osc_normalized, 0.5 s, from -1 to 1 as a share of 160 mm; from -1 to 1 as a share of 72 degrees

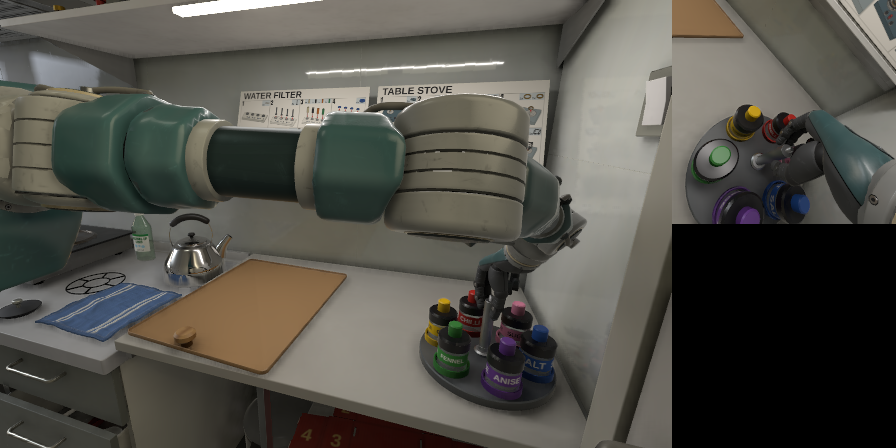R 453 -613 982, -1 0 -100, 96 27 -1, 24, tips 16 27 124, 24 66 125, 6 66 125, -10 40 66, -21 39 59. Base. Camera -174 -502 1303, 92 29 -27, 31 -95 0

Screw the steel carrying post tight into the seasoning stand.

[-0.002, 0.005, 0.008, 0.002, -0.002, 0.174, 0.50, 0.000, 0.000, 0.000, 0.000, 0.000, 0.000, 0.000, 0.000, 0.000, 0.000, 0.000, 0.000, 0.000, 0.000, 0.000, 0.000, 0.000, 0.000]
